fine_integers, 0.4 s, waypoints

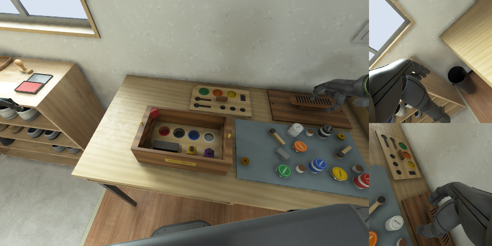R 434 -535 1075, 2 -10 -100, 98 21 0, 49, tips 12 8 104, 20 70 105, 6 71 105, -8 34 55, -18 33 50. L 500 479 1091, 0 0 -100, -97 26 0, 81, tips 13 10 103, 18 -89 104, 3 -90 105, -11 -90 102, -24 -88 86. Base. Head -9 54. Camera 124 -11 1495, 58 -9 -81, -15 -99 0
43385,-53549,107532,19210,23867,-973,4922,1247,843,10443,1974,6984,10549,556,7067,10490,-847,3403,5542,-1820,3281,5015,49966,47869,109113,-19126,24917,-3,8060,1264,1036,10330,1774,-8903,10426,338,-8953,10525,-1055,-9011,10210,-2367,-8787,8575,0,0,0,-1498,9484

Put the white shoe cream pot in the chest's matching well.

43364,-53620,98038,13966,27963,-146,4906,1250,822,10442,1971,6971,10548,553,7081,10493,-850,3407,5502,-1799,3284,5023,49955,47869,109119,-19126,24919,2,8060,1262,1034,10330,1774,-8903,10426,338,-8953,10525,-1055,-9011,10210,-2367,-8787,8574,-21,-9,0,-1475,9473
